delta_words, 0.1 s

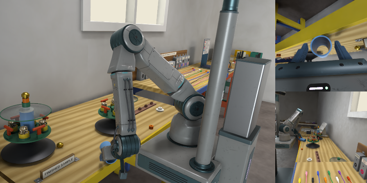R -69 541 830, -29 67 69, -92 -1 -38, 70. Base. Camera 570, 2 29 96, 100 -7 0

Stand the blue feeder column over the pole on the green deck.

R left 1 down 1 away 2 tipaway 0 B500500500
